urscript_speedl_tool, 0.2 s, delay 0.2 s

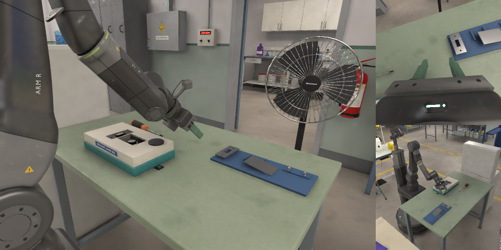R 19 277 726, 52 70 49, 62 8 -78, 54. Base. Camera 371, 0 33 94, 100 -1 0

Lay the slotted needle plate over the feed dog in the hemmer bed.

speedl(in_tool([0.066, 0.114, 0.093, 0.12, -0.26, -0.30]), a=5)
rq_move(129)
set_base([0.000, 0.000, 0.00])
